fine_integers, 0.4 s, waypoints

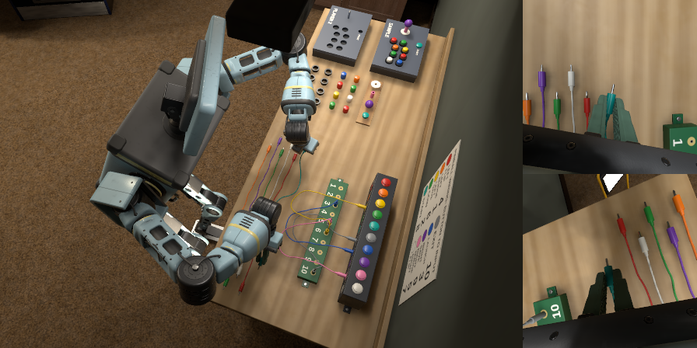R 452 -206 80, 8 -44 -90, -99 7 -12, 11. L 453 259 80, 11 35 -93, 97 -23 3, 11. Base. Camera 612 -593 1396, -18 45 -87, 93 36 -1
45247,-20560,8007,19100,-21111,5671,1098,45291,25937,8016,-22664,-18026,-4628,1098,0,0,0

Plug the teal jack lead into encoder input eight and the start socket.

50173,-16851,10313,17963,-26596,3672,22,51969,18318,10066,-26529,-13798,-5426,0,-3,8,3
